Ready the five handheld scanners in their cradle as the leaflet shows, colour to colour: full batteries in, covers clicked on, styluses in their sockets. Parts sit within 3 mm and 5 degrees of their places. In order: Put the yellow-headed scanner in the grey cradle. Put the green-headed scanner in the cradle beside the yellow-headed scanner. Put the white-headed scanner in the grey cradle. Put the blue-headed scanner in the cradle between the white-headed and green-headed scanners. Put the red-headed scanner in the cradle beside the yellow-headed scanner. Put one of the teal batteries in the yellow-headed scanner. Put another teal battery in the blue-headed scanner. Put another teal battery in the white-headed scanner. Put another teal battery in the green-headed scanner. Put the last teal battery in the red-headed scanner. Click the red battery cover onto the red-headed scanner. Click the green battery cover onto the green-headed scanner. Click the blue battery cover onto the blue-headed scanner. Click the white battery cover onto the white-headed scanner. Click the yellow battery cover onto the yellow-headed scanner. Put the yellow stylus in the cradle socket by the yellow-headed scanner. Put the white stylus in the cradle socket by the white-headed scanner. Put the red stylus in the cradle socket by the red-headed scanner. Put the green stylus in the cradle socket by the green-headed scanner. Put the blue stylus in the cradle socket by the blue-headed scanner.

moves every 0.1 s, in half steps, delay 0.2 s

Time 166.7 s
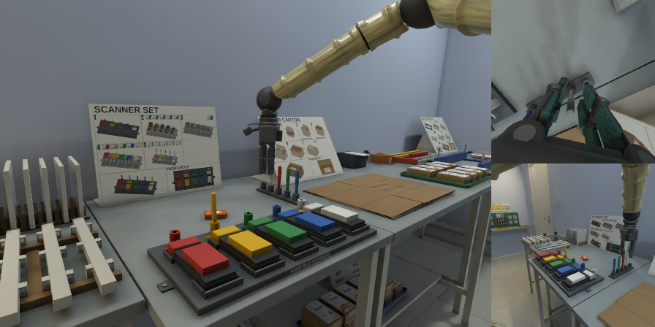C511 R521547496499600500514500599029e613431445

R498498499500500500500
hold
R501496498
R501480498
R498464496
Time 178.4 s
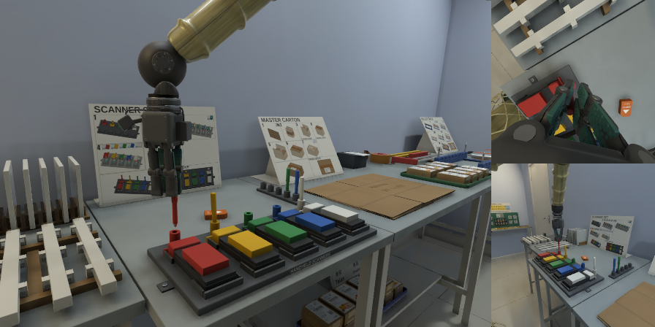C511 R463537388499600500514500599011e555405409

R502500501
hold
hold
hold
R497504500500502500500
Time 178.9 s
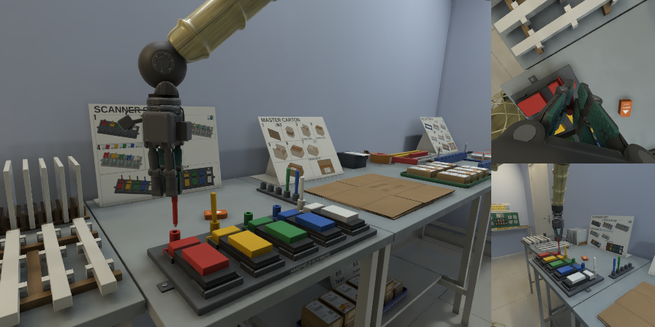C511 R463537389500600500513500599011e555405409

R499508502
R499512502
R500512500
R500514500
R501516498
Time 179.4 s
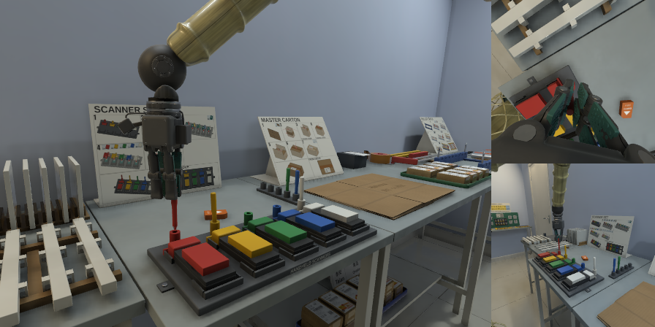C511 R462539389500600500514500599011e554406409

R501520498
R500522500
R500522500502500501500e492512504
R500518500e495510504
R500512500e494506501
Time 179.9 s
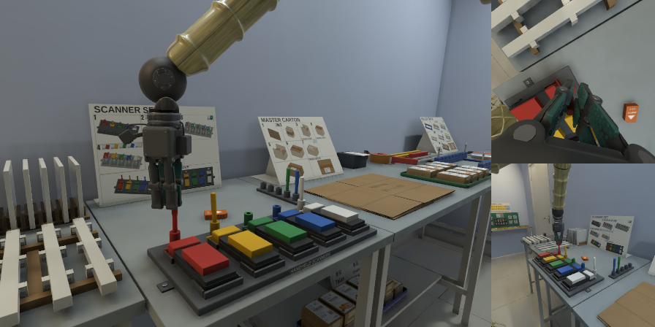C511 R463545389500600500514500599011e552408409

R500508500e497504500
Re498502499
R500502500
hold
hold
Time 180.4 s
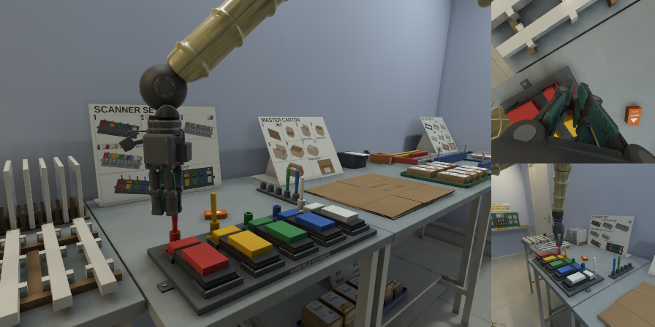C511 R463547389499600500514500599011e551410409

R500500500500500500515
hold
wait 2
R500488500
R500468500
R505454504
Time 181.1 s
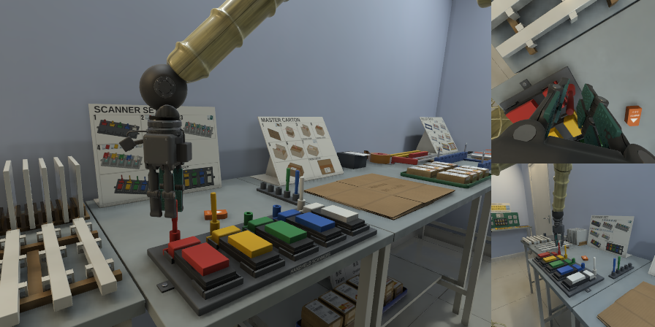C511 R463547389499600500514500599026e551411409

R510448513
R524454531500500500503
R544470555e560486533
R558486573e569496544
R560494580e568502543
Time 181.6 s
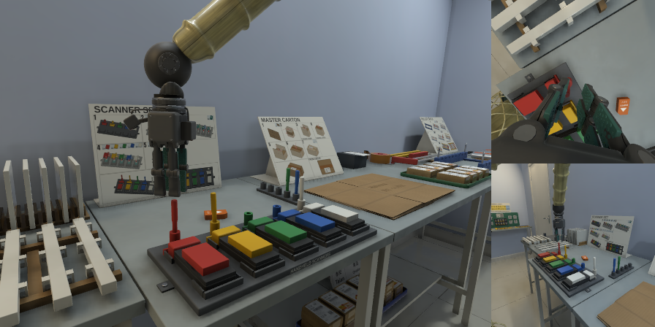C511 R465536392499600501514500599026e559404410

R561498578e568502539
R563500579e568504536
R563500579e569506534
R563500579e568508533
R563500579e567508530
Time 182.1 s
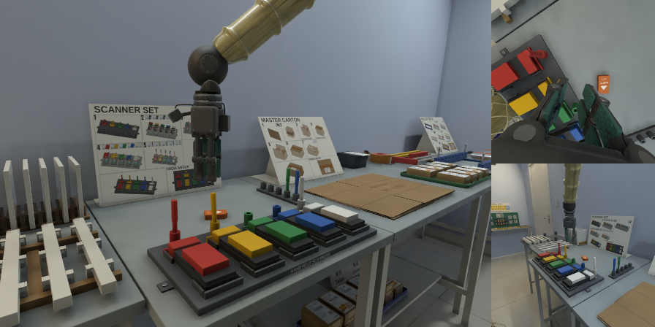C511 R484534416499600500514500599029e582404423

R561498578e565510526
R561500578e566512525
R561500578e565514523
R562500581e563514522
R560498580e563516519
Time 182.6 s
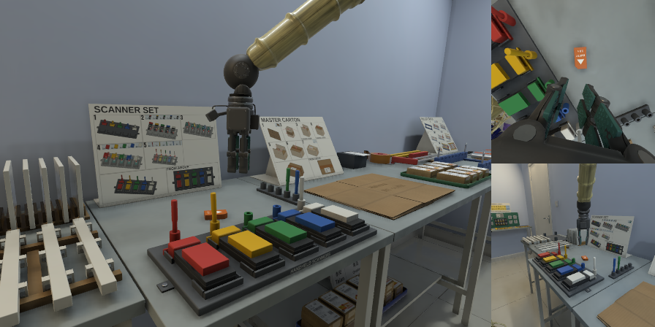C511 R501534438499600500514500599029e602408431

R561500578e561518518
R563500577e558518516
R563498579e556518515
R561500578e553520512
R558502576501500498500e549522511
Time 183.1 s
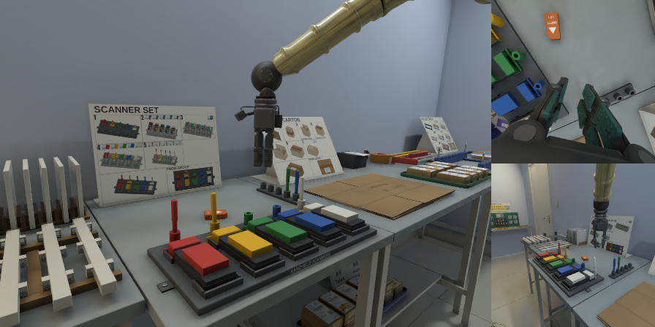C511 R519534461499600500514500599029e620413436

R555506571e542522511
R542510554e528518509
R523516530
R509516512
hold
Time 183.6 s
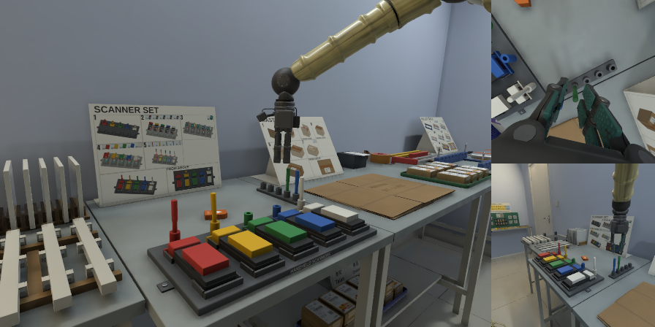C511 R533535478499600500514500599029e630418439

hold
hold
hold
hold
R498512499
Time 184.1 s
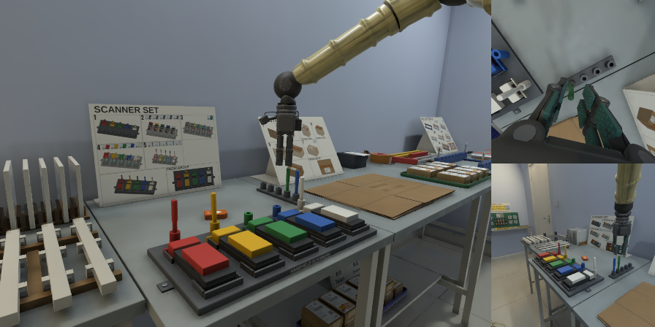C511 R534537480499600501514499599029e630419439

R497524498498498499500
R497536498
R500540500
R503534500
R501520498e501514506
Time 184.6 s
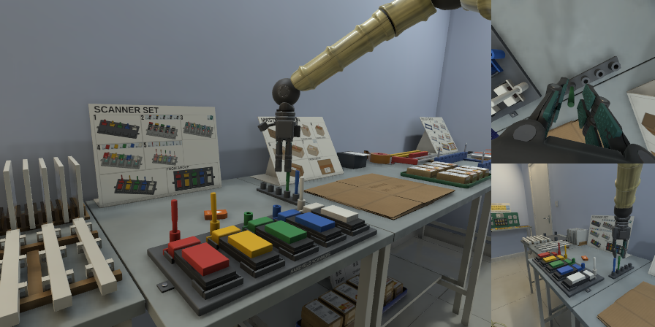C511 R534545480500600500513500599029e626422441

R498508499502500501500
hold
hold
R500500500500500500471
R500500500
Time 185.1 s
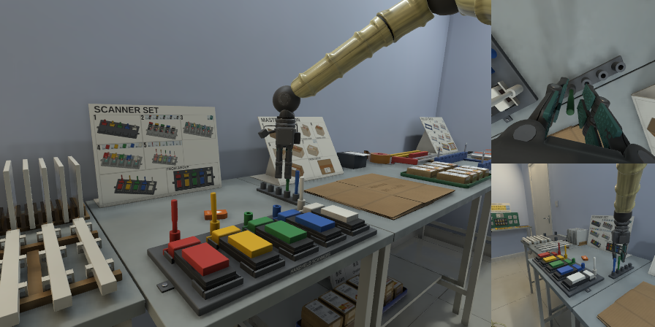C511 R534548480500600500513500599029e626424441

hold
hold
R500494497
R500478497
R500462497
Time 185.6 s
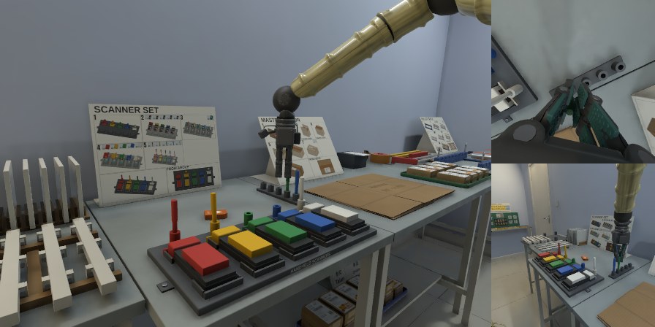C511 R534548480500600500513500599011e627424441

R494460488
R486468475
R473478450e487478490
R461482428e477476488
R455488414e464472485
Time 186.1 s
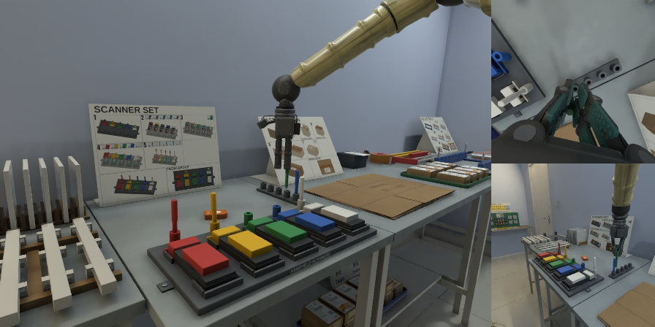C511 R531539474499600500513500599011e627418439

R451490409e459470484
R451490409e456470482
R453490410e454472481
R453490410e453474480
R451490409e448474479
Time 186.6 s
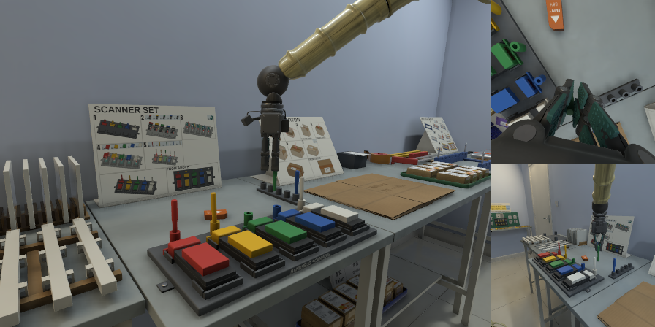C511 R518537449500600501513499599011e614409434

R452492407e447476478
R453492410e445478477
R455496417499502502500e446482475
R464500428e451486479
R476508452
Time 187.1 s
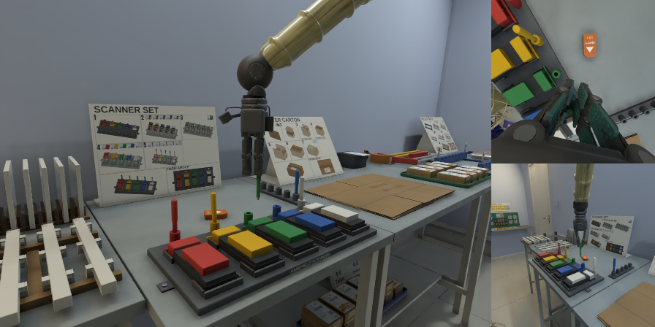C511 R505535425500600501514499599011e599402427

R488514476
R494514491
hold
hold
hold
